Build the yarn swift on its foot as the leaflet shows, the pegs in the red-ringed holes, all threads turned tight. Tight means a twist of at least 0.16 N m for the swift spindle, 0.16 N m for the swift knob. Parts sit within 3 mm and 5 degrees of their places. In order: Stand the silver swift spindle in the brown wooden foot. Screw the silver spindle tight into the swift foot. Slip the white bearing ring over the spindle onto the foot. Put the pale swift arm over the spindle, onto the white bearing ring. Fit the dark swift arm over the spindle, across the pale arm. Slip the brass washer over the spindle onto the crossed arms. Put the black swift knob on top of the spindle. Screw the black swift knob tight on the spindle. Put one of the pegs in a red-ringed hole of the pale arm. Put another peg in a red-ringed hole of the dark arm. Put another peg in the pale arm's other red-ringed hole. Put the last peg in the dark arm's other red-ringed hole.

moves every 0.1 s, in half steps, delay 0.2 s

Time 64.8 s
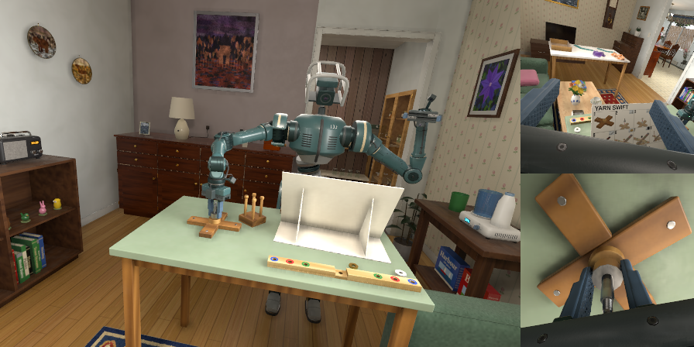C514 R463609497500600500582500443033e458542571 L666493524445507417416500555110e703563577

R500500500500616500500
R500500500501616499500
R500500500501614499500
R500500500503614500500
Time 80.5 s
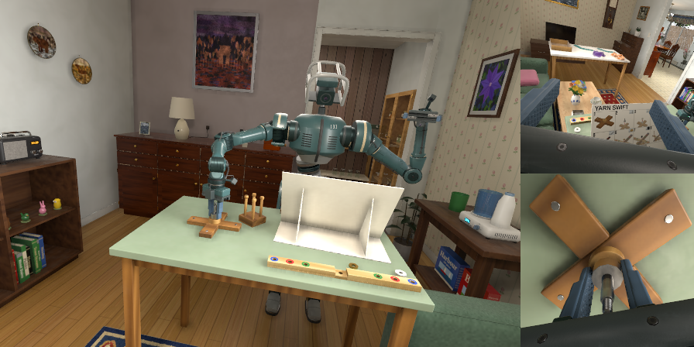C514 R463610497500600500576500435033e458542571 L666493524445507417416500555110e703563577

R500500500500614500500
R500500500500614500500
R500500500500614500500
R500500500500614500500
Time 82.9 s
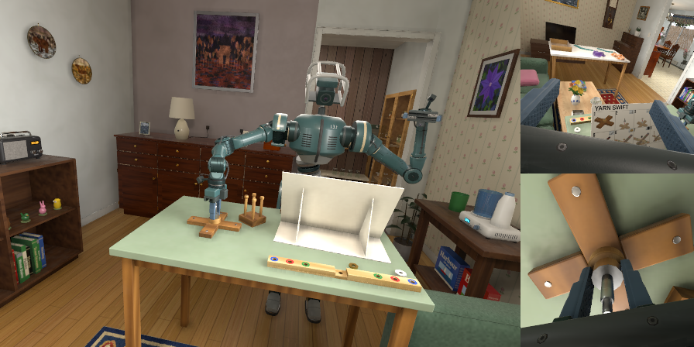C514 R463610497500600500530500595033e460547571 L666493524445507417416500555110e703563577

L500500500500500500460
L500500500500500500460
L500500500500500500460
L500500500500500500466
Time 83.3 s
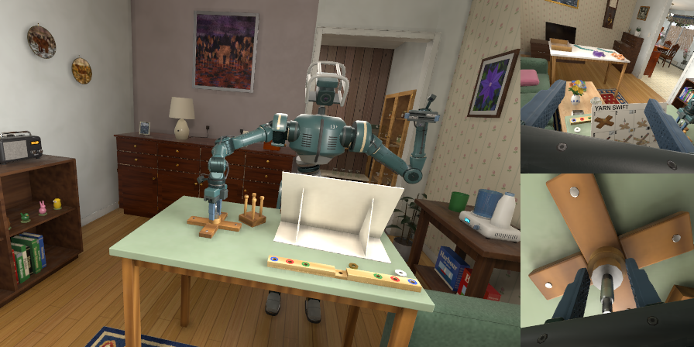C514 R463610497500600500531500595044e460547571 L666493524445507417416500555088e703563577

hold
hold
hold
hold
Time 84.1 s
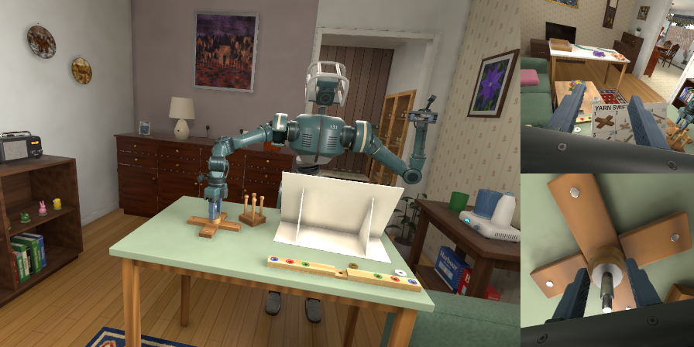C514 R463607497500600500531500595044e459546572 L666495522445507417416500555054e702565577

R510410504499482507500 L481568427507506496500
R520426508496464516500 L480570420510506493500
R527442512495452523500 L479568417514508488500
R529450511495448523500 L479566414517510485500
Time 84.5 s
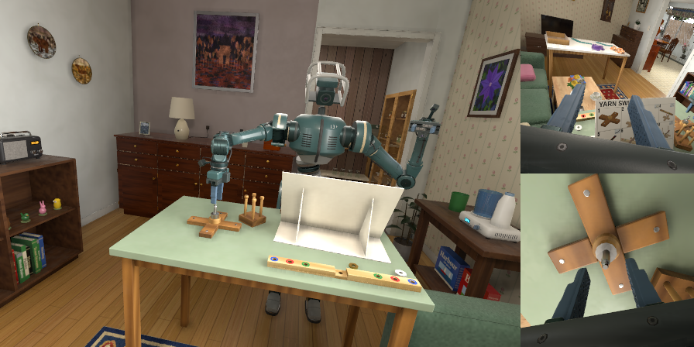C514 R465589498495600498518503598044e457540573 L662508508442512419419500558054e698571578

R531454511495446523500 L481564413519512485500
R530452509495446523500 L481564413521514484500
R530452509494448524500 L482566414521514481500
R531452508494448524500 L482568417521512481500
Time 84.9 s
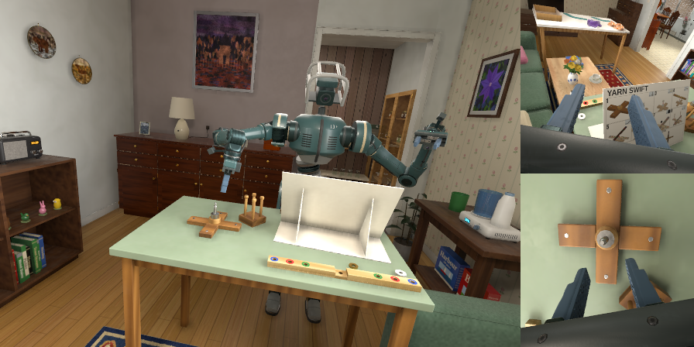C514 R471579500480597489479506598044e455537575 L657522490437529428425501566054e702564575

R533454509495448523500 L485574423519510483500e512452459
R531452508493448521500 L487576427517510483500
R533450506491446521500 L487580430515510484500
R533448503489446520500 L487582432514510485500
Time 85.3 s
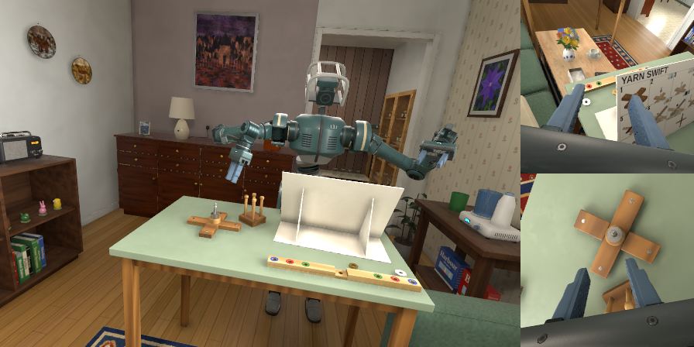C514 R478569502470592476444504583044e454534576 L652537474436546439431501573054e704554567

R531448502486448517500 L484586435514508485500
R531446502483448515500 L483586437512508484500
R530444501481446512500 L480588440511508486500
R531444499479446510500 L477588443511506488500
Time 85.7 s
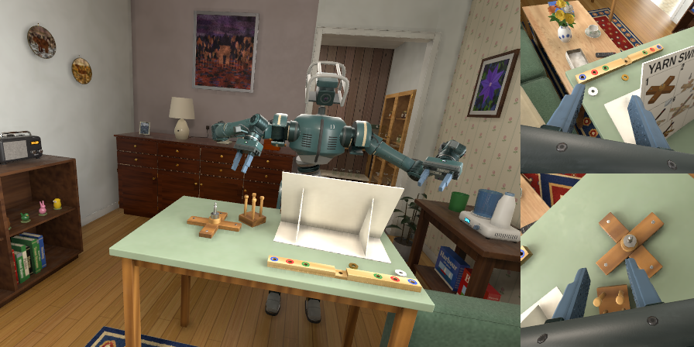C514 R484559502471586458419501559044e452531579 L649552462437557447436500577054e700555558

R534446499476448508500 L472588446510504490500
R538452500476448505500 L469588448505504491500
R543464505477448503500 L463588451504502493500
R550476509479450502500 L461588454506502494500
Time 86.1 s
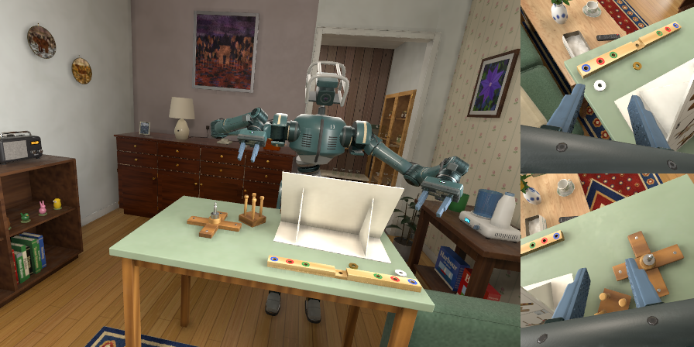C514 R492547502488574434402501519044e449528590 L642573449440566455441500581054e688559544

R545488507482460502500 L456588456504502496500
R536494506486472500500 L454588459501500496500
R520498502493484499500 L454584462
R507498501 L455578466
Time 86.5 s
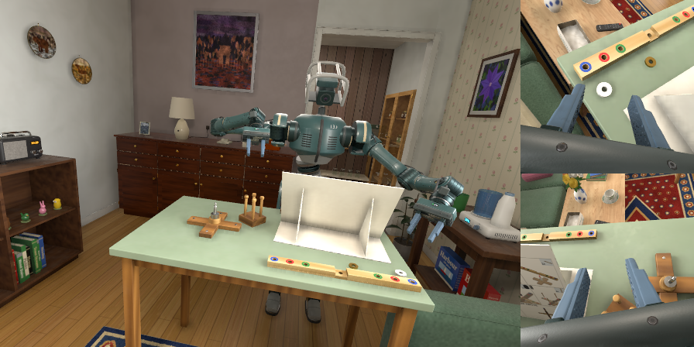C514 R501543503507565424400500490044e447527598 L633591440441569458442500582054e676562537

L464562474
L473544482
L486522492
L494508497
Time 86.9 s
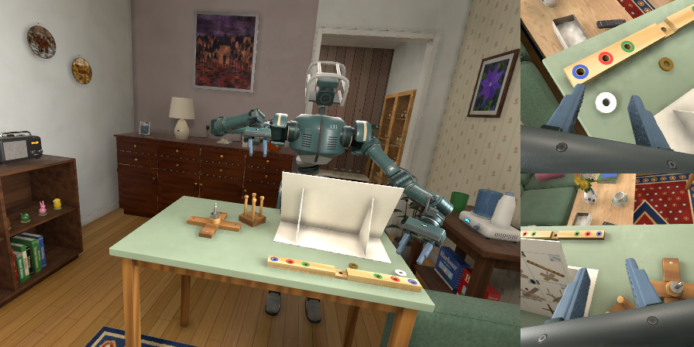C514 R502543504510564424401500487044e447527599 L625604434441569458442500581054e667564533

hold
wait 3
L503500500
hold
L501500499
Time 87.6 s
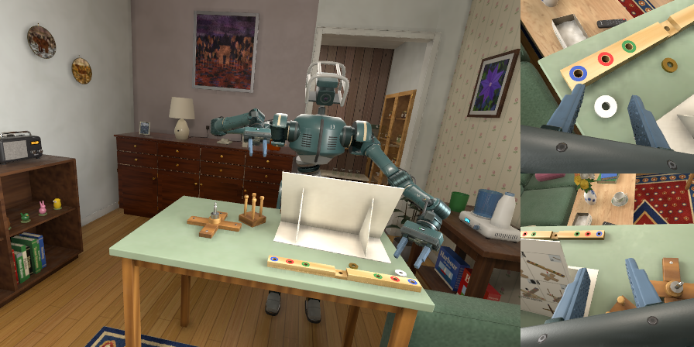C514 R502543504510564424401501488044e447527599 L624606434442569458442500581054e665564532

hold
hold
L490512502
L483524503
L483540503
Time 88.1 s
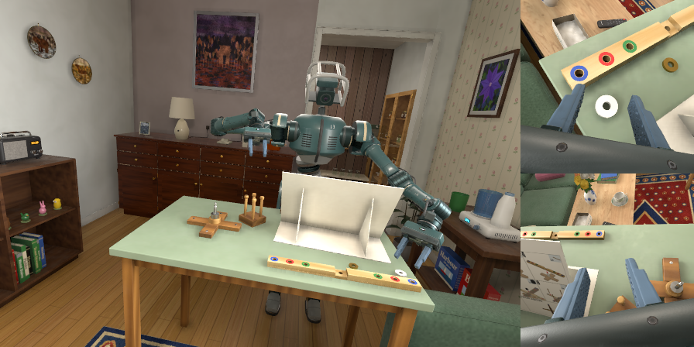C514 R502543504510564424401501487044e447527599 L624606434442569458442500581054e664564532

L487546502
L493544502
L499532501
L500516500
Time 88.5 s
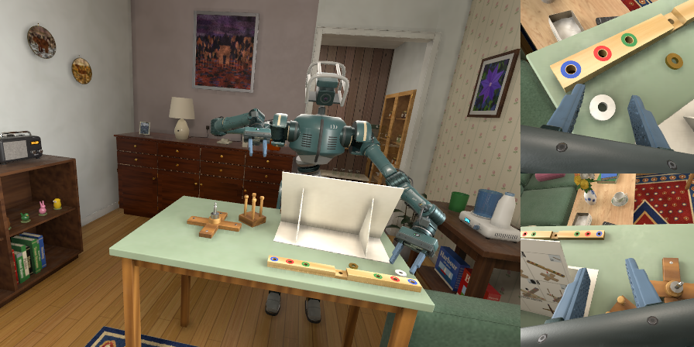C514 R502543504510564424401501488044e447527599 L621614434441569458442500581054e661566532

hold
L500504500501500499500
hold
L500504500501500499460
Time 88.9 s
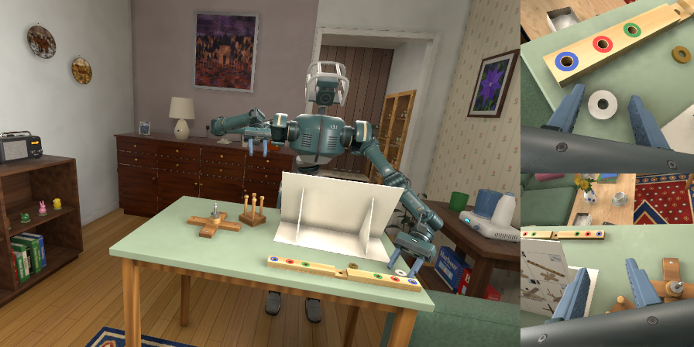C514 R502543504510564424401501487044e447527599 L621617434441569458442500581054e660566531

L500504500500500500460
L500504500500500500460
L500504500500500500460
hold
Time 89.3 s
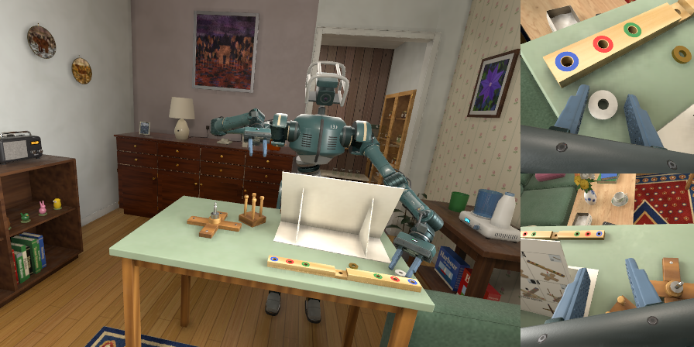C514 R502543504510564424401501487044e447527599 L621617434441569458442500581035e660566531

hold
L500500500
L500486500
L504466501e511500505
L516438504500498500500
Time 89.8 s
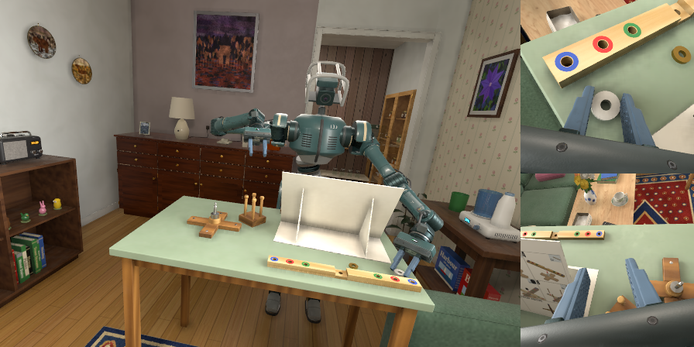C514 R502543504510564424401501488044e447527599 L621616434441569458442500581033e660566531

L529420511
L541408514500498500500
L547404517500498500500
L550402517501496501500
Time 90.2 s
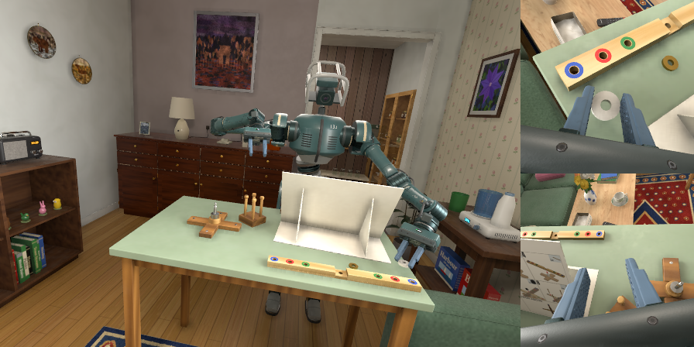C514 R502543504510564424401501487044e447527599 L624605435442570457441500581033e666566533

L549404519
L547402517500496500500
L546402516500496500500e533470506
L543400516500494500500
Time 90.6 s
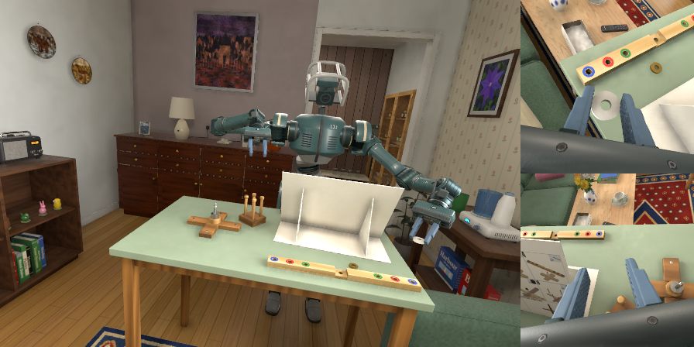C514 R502543504510564424401501487044e447527599 L635583439443570456439500579033e679559537

L533400515500494500500
L506402508501492499500
L474410498503490500500
L439428483500496500500
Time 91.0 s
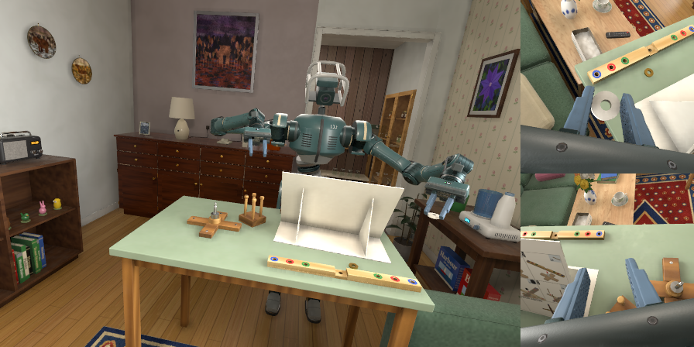C514 R502543504510564424401501488044e447527599 L643565442445570454436500577033e683553537

L416448472500504500500
L407468464499510501500
L416484464499512501500
L447508472499512501500
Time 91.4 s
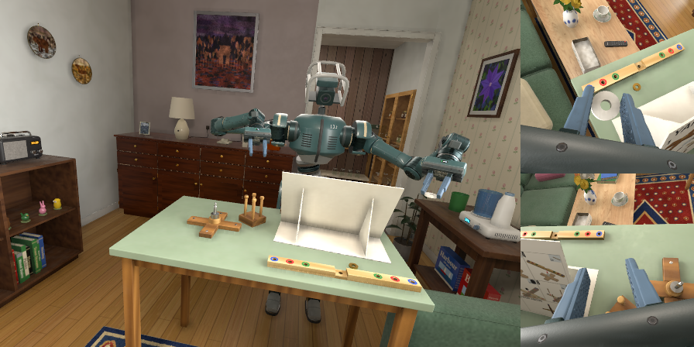C514 R502543504510564424401501488044e447527599 L630548439446570454435500576032e675545527

L478524482499512501500
L497520492
L500508497
hold
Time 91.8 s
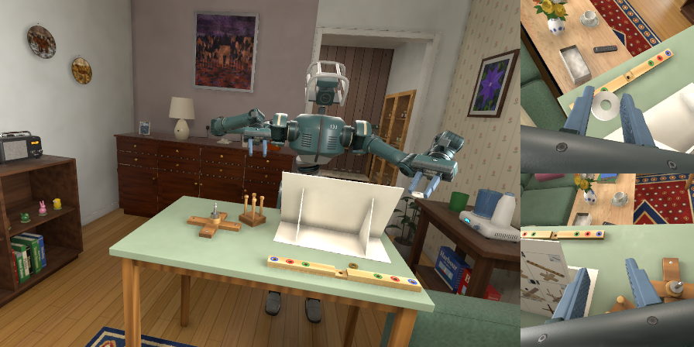C514 R502543504510564424401501488044e447527599 L621550434442570458441499581033e668543524

hold
hold
B500498500
B500494500
B500489500
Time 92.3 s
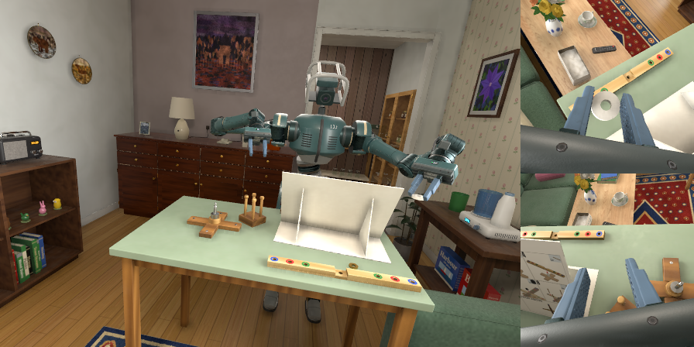C514 R502543504510564424401501487044e447527599 L620551434441569458442500581032e668543524

B500484499
B499479499
B499476499
B499472499
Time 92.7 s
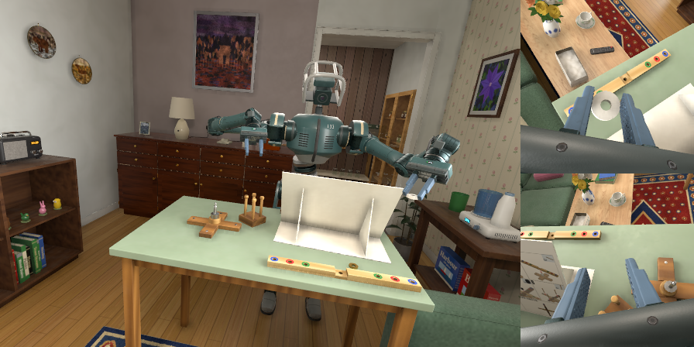C514 R497543504510564424401500488044e443527600 L615551434441569458442499581032e664543524

B499469498
B499466498
B499464499
B499463499
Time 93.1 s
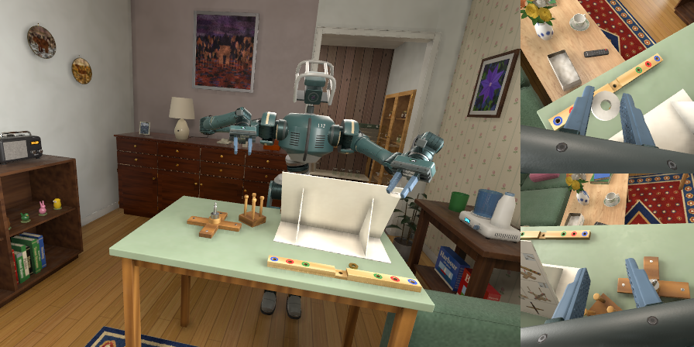C514 R483543507509564424401501488044e428527603 L601551437441569459442500581032e649543526

B499462498
B499461498
B499460498
B499461499
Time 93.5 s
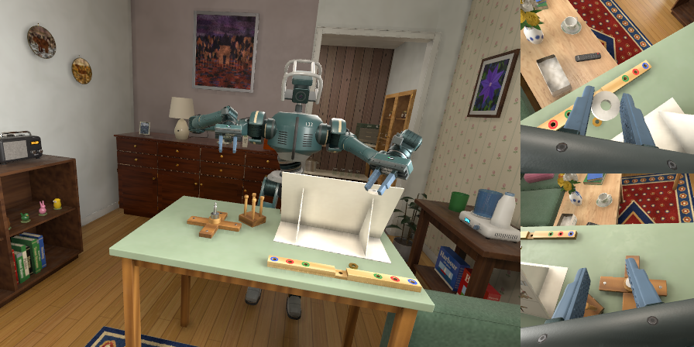C514 R467543510509564424401501489044e413527606 L584551439441569459442500582032e633543528

B499462499
B499464499
B499466498
B499469498
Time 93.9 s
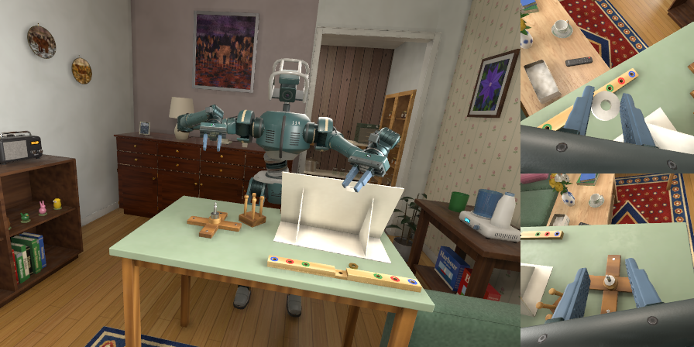C514 R452543513509564424401501489044e401527608 L570551441441569459443500582032e621543530

B499472499
B499476499
B500480499
B500484499
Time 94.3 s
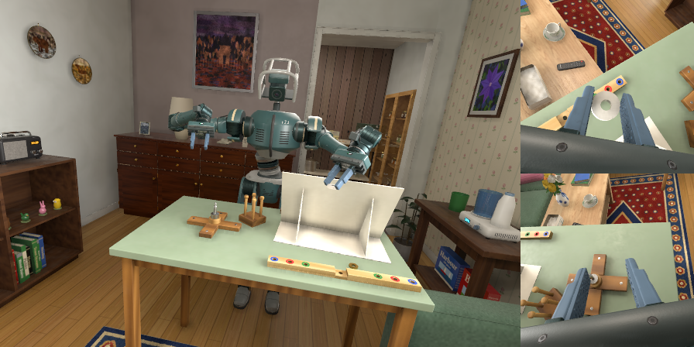C514 R438543516509564424401501489044e385527612 L555551443441569459443500582032e605543533

B500489500
B500493500
hold
hold
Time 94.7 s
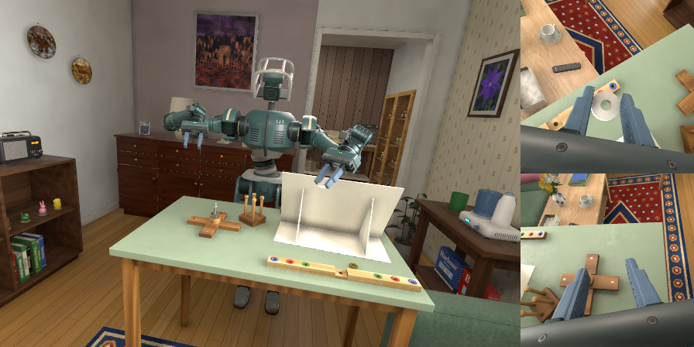C514 R433543516509564424401501489044e380527613 L550551444441569459443500582032e599543533

hold
hold
hold
L482500513
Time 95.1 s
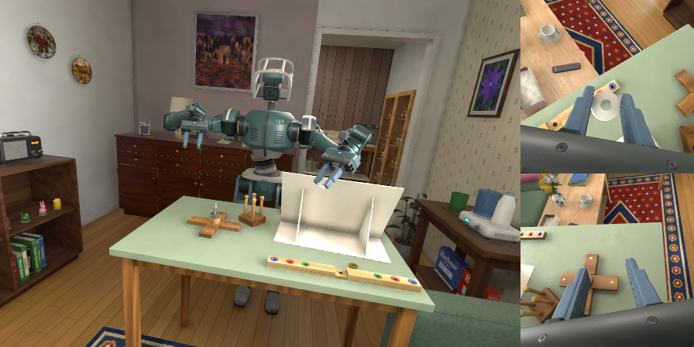C514 R433543516508564424401501489044e380527613 L550551444441569459443500582032e599543533

L461500526
L437502543
L421502554
L408502562
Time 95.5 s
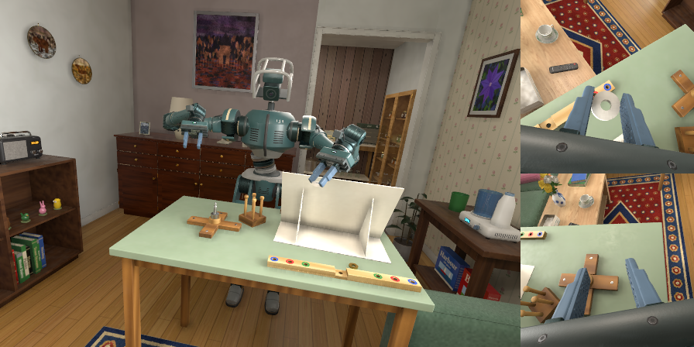C514 R433543516508564424401501489044e380527613 L543551449441569459443500582032e600546534

L403500562
L398504558500500500500
L398506552e460520493
L394510540e446516487
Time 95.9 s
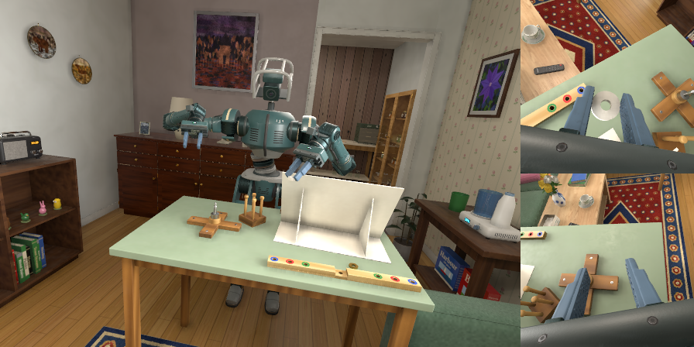C514 R433543516508564424401501489044e380527613 L526551461441569459443500582032e599550535

L390512528500498500500e437510485
L390516528e436508486
L395520535e439512492
L404536544e446522501
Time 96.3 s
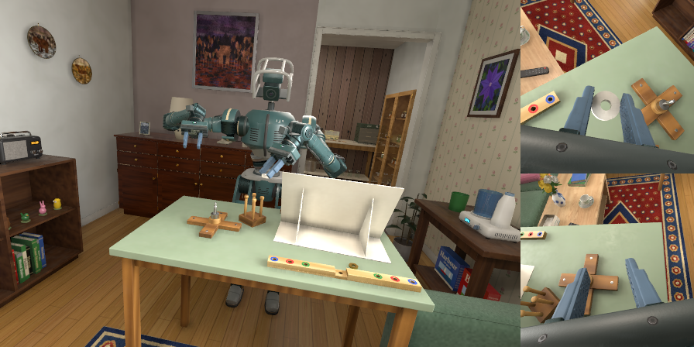C514 R433543516508564424401501490044e380527613 L504553469441569458442500581032e589553533

L412554549
L422566550
L425574550
L429576551
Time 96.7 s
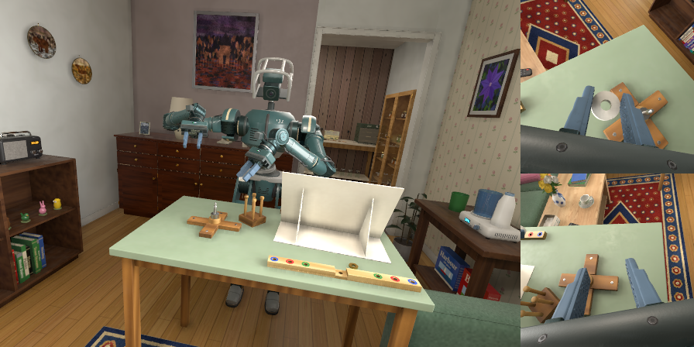C514 R433543516508564424401501489044e380526613 L483563480441569458442500581032e575560534

L432578551
L438576548499500499500
L442572544
L453556535
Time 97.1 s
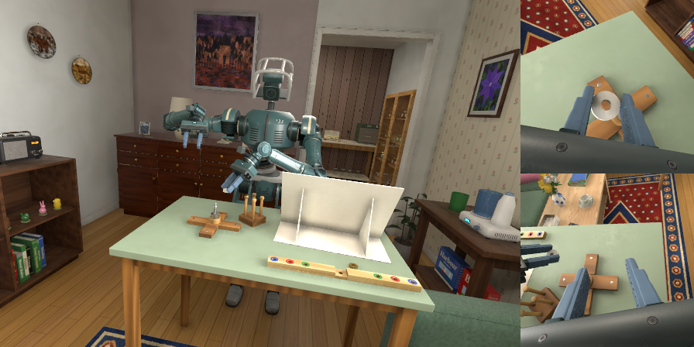C514 R433543516508564424401501489044e380526613 L469579491441569458442500581032e567568539

L468540525
L485520513
hold
hold
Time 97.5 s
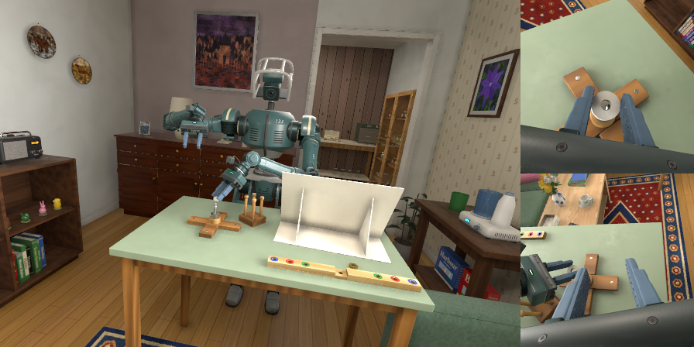C514 R433543516508564424401501489044e380526613 L461588496442569458441500581032e562572542

hold
L494508500
L489516500499500501500
L490522502
L496522502
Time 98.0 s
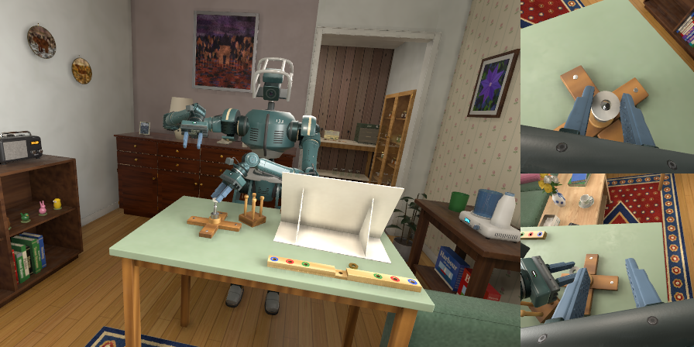C514 R433543516508564424401501489044e380526613 L461589496441569458441500581032e562572542

hold
L500506500
hold
hold
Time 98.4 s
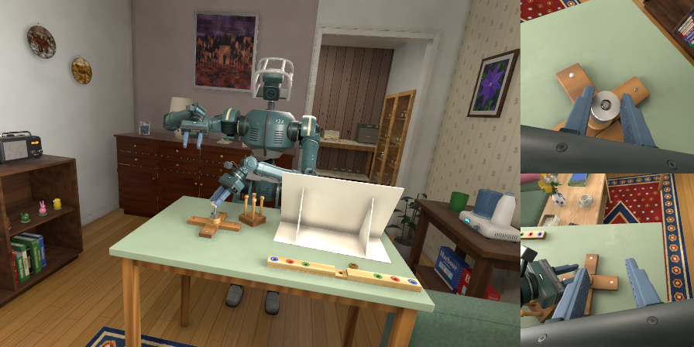C514 R433543516508564424401501489044e380526613 L460592496441568457441500581032e562573544

hold
L500504500
L500514500
L500526500
L500532500
L500532500
L500532500
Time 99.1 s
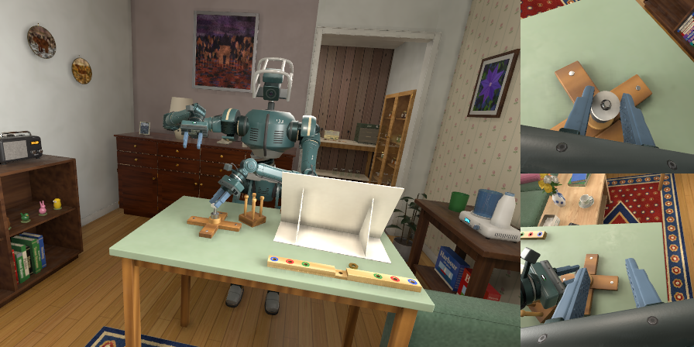C514 R433543516508564424401501489044e380526613 L460596496441569457441500581032e562575545

L500528500
L500516500
L501506501
hold
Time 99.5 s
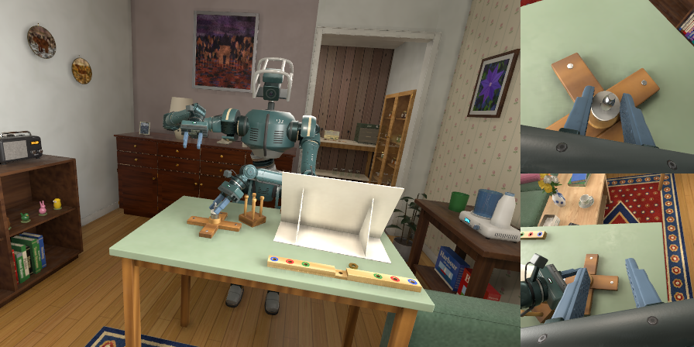C514 R433543516508564424401501489044e380526613 L460602496441568457441500581032e562576546

hold
L500502500500500500518
hold
hold
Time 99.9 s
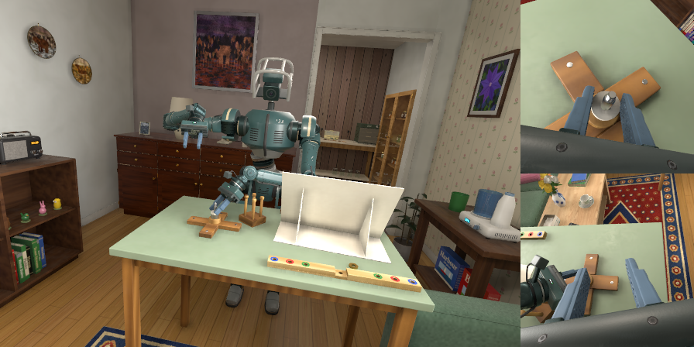C514 R433543516508564424401501489044e380526613 L460602497441568457441500581033e562576546

hold
L500498500
L506488506
L516476512
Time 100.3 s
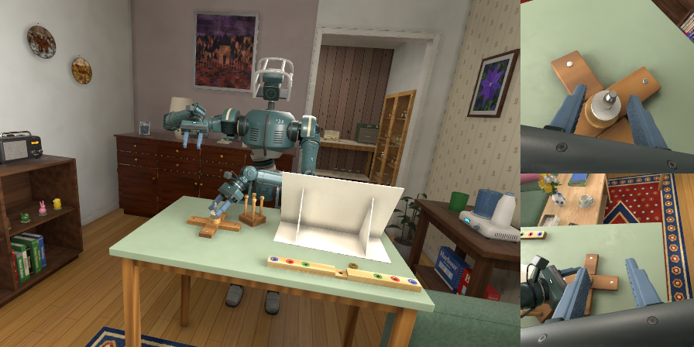C514 R433543516508564424401501489044e380526613 L460602497441568457441500581050e562577546

L533456520
L549440527500498500500
L563428527500492500500
L574424524500488500500
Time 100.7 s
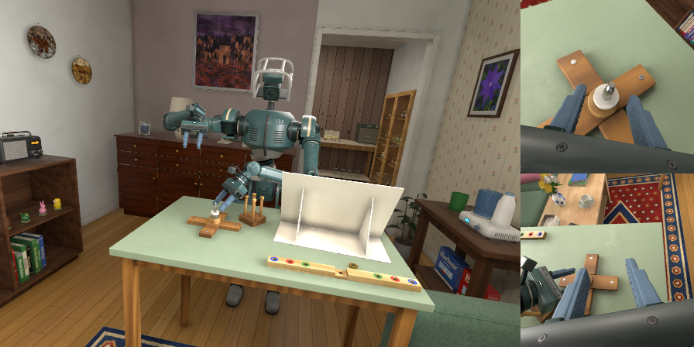C514 R433543516508564424401501489044e380526613 L465596500441568457441500581050e566577546

L580420521500488500500
L581420519500488500500
L581420519499486501500
L584422519499486501500e545486496
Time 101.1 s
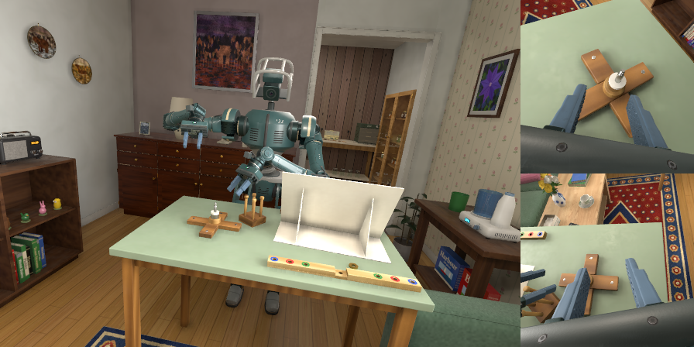C514 R433543516509564424401501489044e380526613 L482578505445568452434500576050e579574544

L587424516500488500500e545482496
L591428512500488500500
L596432506500488500500
L600440502500488503500
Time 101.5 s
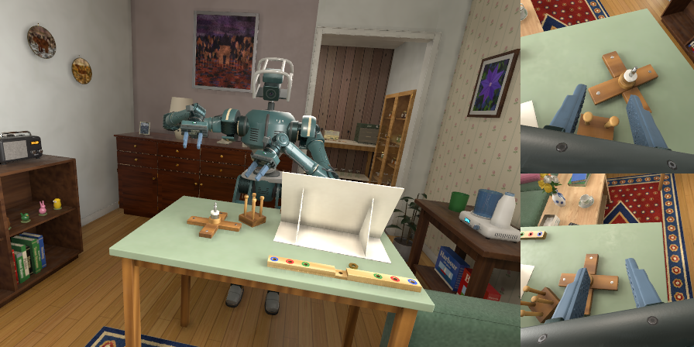C514 R433543516508564424401501489044e380526613 L501563508449567446428500569050e589570544

L605448497500488503500
L607454492500488500500
L610460486499482499500
L611462482499478501500e566478532
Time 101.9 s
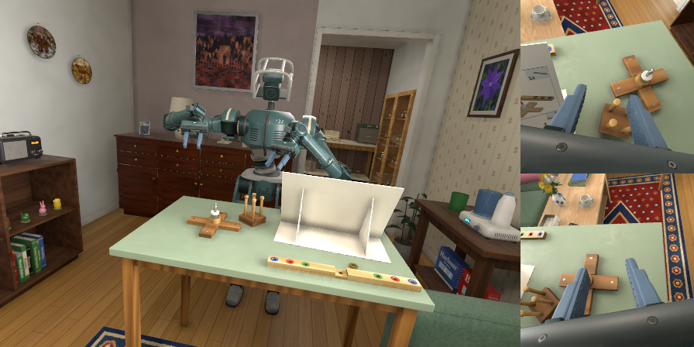C514 R433543516509564424401501489044e380526613 L522552507453566442422500563050e604565546

L613470474499476501500
L612478469499478501500
L610484469497480500500
L601486472497482500500
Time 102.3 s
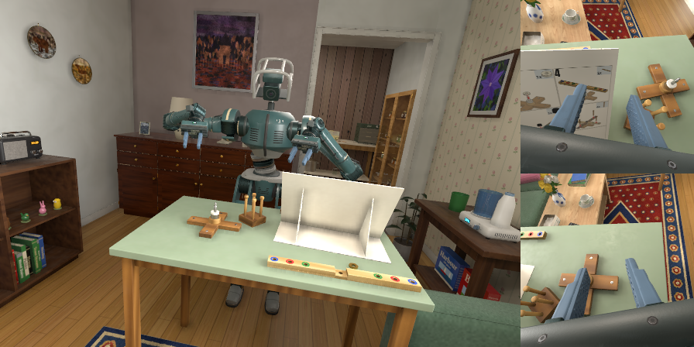C514 R433543516509564424401501489044e380526613 L545546502462565434413500550050e619561554

L579488478499486499500
L555492483500490500500
L528496491
hold
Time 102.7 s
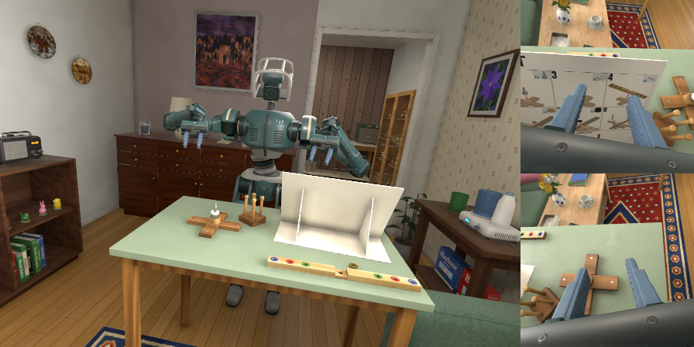C514 R433543516508564424401501489044e380526613 L562543497469565430409500541050e628557563

hold
hold
hold
hold
hold
